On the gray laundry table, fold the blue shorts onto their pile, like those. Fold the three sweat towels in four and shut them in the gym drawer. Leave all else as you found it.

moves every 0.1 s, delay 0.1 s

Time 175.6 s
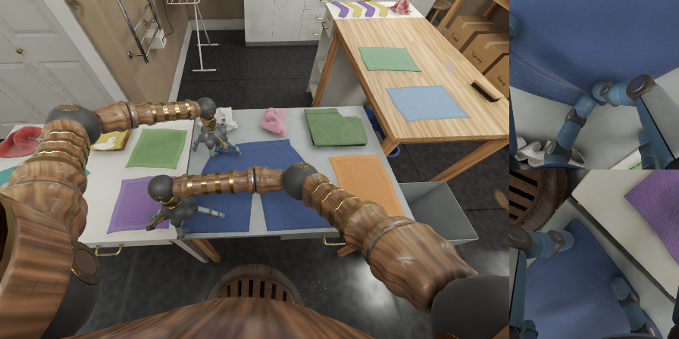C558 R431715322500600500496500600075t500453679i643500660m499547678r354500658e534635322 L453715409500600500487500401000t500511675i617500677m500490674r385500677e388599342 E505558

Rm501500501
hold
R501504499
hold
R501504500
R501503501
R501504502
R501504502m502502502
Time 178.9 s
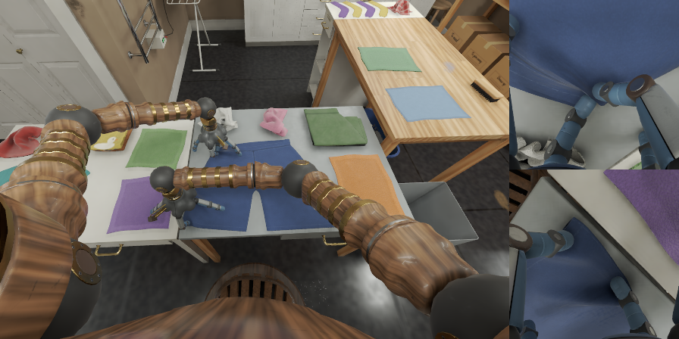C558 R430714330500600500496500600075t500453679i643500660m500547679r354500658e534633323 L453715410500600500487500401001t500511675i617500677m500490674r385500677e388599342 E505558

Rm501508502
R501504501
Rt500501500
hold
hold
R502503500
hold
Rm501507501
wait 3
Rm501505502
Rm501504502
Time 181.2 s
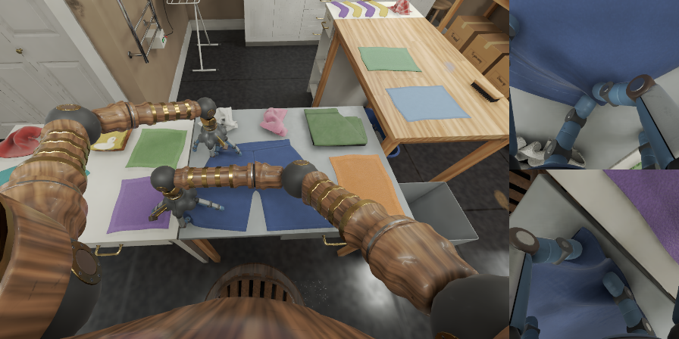C558 R430715331500600500496500600031t500472672i638500665m500522669r362500663e534633323 L453715409500600500487500401000t500511675i617500677m500490674r385500677e388599342 E505558

hold
R501498499 L501499499
Rt500491503m500511503
Rt500494502m500508502
Rt500494502
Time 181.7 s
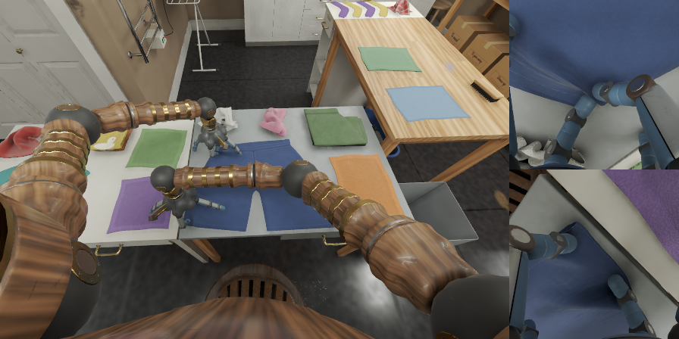C558 R430715331500600500496500600064t500457678i646500657m500541678r355500658e534633323 L453715409500600500487500401000t500511675i616500677m500490674r385500677e388599342 E505558

Rt500494502m499507502
Rm499507502
hold
R501502499
Rt500494501m500506502
R501503499
Rt500499501m500502502
Rt500503501m500497501
R501502498t500504501m500497501
Rt500505500m500495500
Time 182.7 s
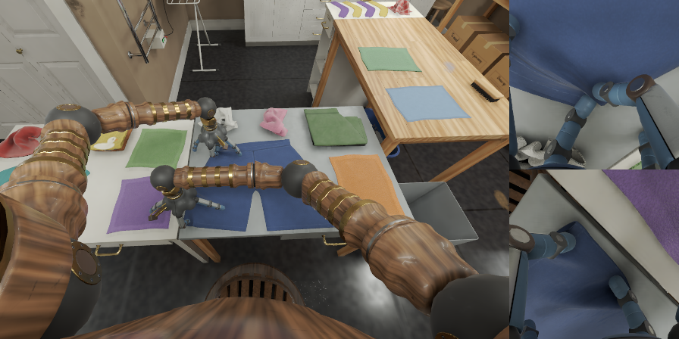C558 R430715331500600500496500600068t500456679i646500657m500543679r354500658e533633323 L453715409500600500487500401000t500511675i616500677m500490674r385500677e388599342 E505558

Rt500506500m500495500
Rt500505500m500495500
R502502499t500505500m500496500
Rt500505500m500496500
Rt500505500m500496500
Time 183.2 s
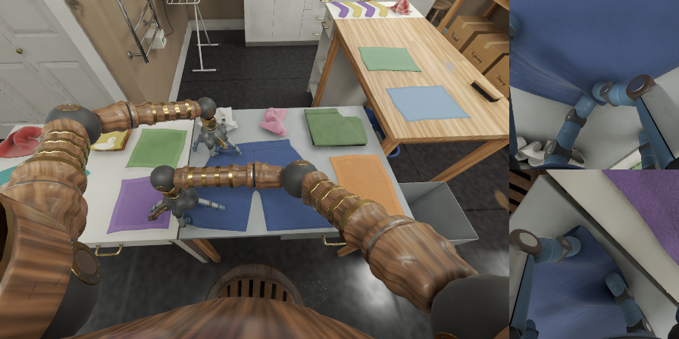C558 R430715331500600500496500600051t500465679i646500657m500536678r354500658e534633323 L453715409500600500487500401000t500511675i616500677m500490674r385500677e388599342 E505558

Rt500505500m500496500
Rt500505500m500496500
Rt500504500m500496500
R501503499t500504500
Rt500504501m500496501
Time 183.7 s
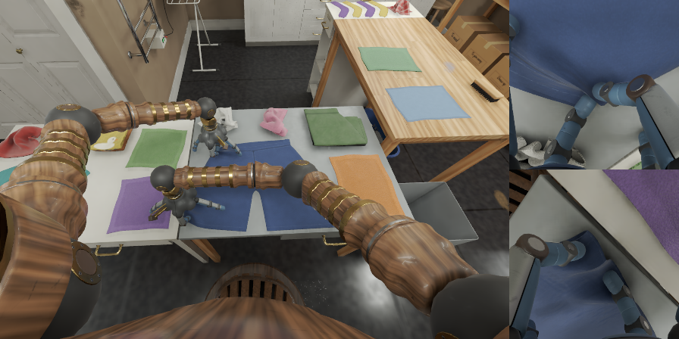C558 R430715331500600499496501600039t500472678i646500657m500531678r354500658e534633323 L453715409500600500487500401000t500511675i616500677m500490674r385500677e388599342 E505558

Rt500504501
R501502500t500504501m500496501
Rt500505500m500496500
Rt500505500m500495500
Rt500505500m500495500
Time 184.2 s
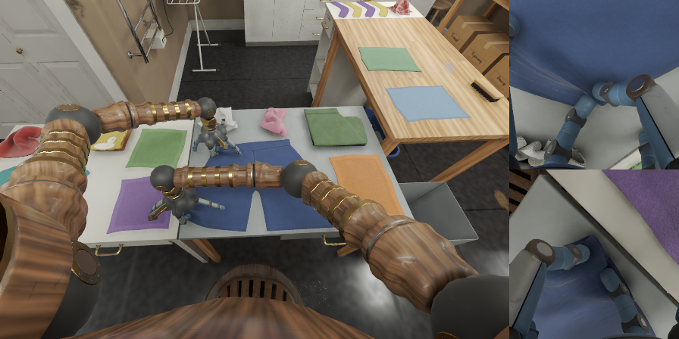C558 R430715331500600500496500600024t500480679i646500657m500524679r354500658e533633323 L453715409500600500487500401000t500511675i616500677m500490674r385500677e388599342 E505558

Rt500504500m500496500
Rt500504500m500496500
Rt500504500m500496500
Rt500504501m500496501
Rt500504501m500496501
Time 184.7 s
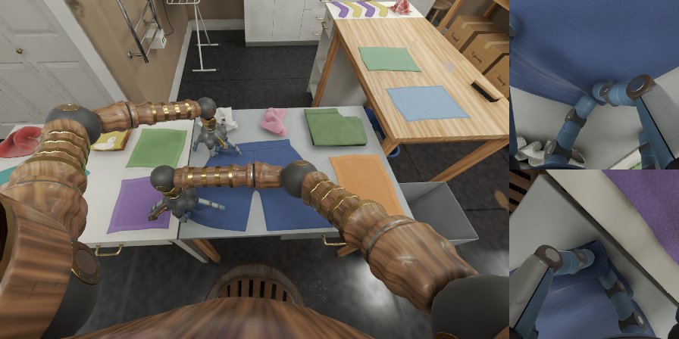C558 R430715331500600500496500600010t500488678i646500657m500517678r354500658e533633323 L453715409500600500487500401000t500511675i616500677m500490674r385500677e388599342 E505558

R502503499t500504500m500496500
Rt500502500m500494500
R502503499t500506497i499500501m500491496
Rt500518488i496500504m500474483r504500504
R501503498t500530479i493500506m500460468r507500506
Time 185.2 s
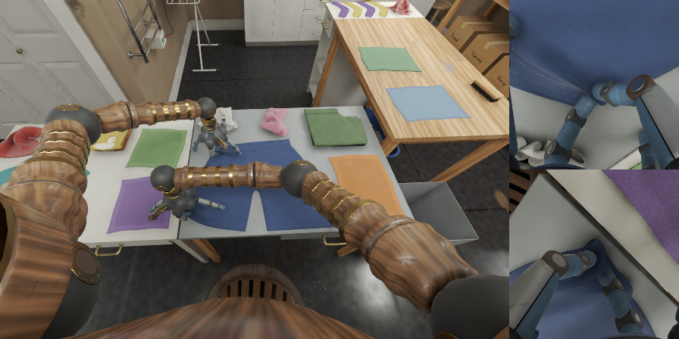C558 R430714331500600500496500600004t500490680i646500657m500514680r354500658e534633323 L453715410500600500487500401000t500511675i616500677m500490674r385500677e388599342 E505558

R501502499t500533475i492500506m500457463r508500506
Ri492500506r508500506
Ri492500506r508500506
Rt500532476i492500505r508500505
Ri492500505r508500505
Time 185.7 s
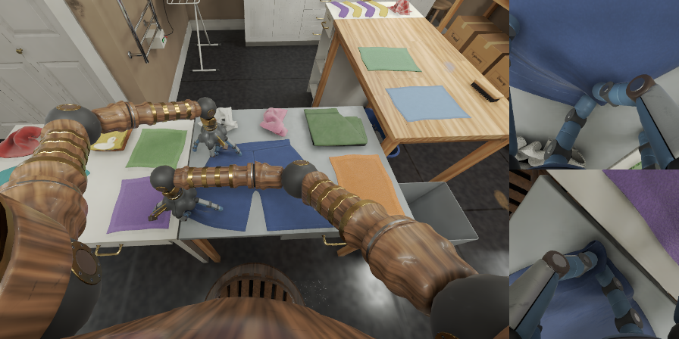C558 R430715330500600500496500600000t500492678i634500667m500512678r366500667e534633323 L453715409500600500487500401000t500511675i616500677m500490674r385500677e388599342 E505558

Ri492500505r508500505
Ri492500505r508500505
Ri491500505r509500505
Ri491500504r506500503
Ri493500503r504500502
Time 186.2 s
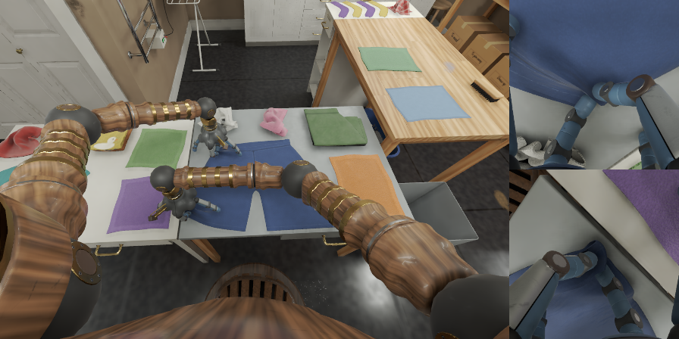C558 R430715330500600500496500600000t500492678i622500674m500512678r378500674e534633323 L453715409500600500487500401000t500511675i616500677m500490674r385500677e388599342 E505558

Rr503500501
R501503500r503500501
hold
R502502500r502500500
hold
R501502500
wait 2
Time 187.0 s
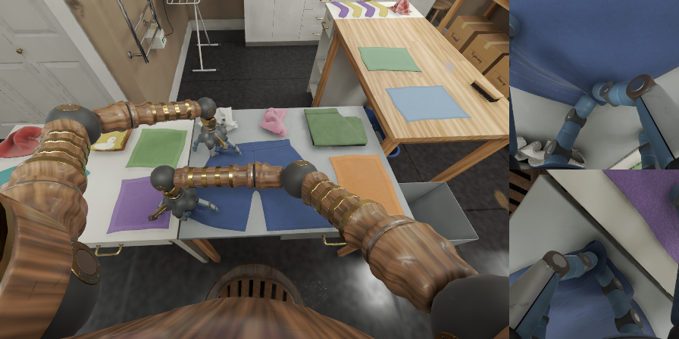C558 R430715331500600500496500600000t500492678i616500677m500512678r385500677e534633323 L453715409500600500487500401000t500511675i616500677m500490674r385500677e388599342 E505558

hold
R504496499 L502496499
R507490500 L504492499500499500500
R509487500 L506490499
R510485499 L507490499500499500500
R511484499 L507490499
